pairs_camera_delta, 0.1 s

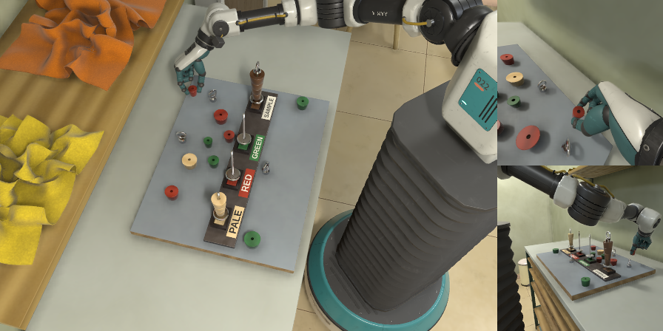R -166 -226 1387, 8 79 61, -98 18 -11, 9, tips 15 30 124, 16 64 125, 6 43 68, -10 40 60, -21 39 55. Base. Camera 1162, 0 -52 -86

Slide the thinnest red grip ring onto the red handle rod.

position x=+16 y=+27 z=-48 rotation rx=+0.0 ry=-4.2 rz=-7.1 grip=-9 thumb thumb_x=+1 thumb_y=+8 thumb_z=-2 index index_x=+1 index_y=-7 index_z=-2 middle middle_x=+0 middle_y=+0 middle_z=-3 ring ring_x=+0 ring_y=+1 ring_z=-3 little little_x=+0 little_y=+0 little_z=-2 | base forward=+0 left=+0 turn_left=+0.0
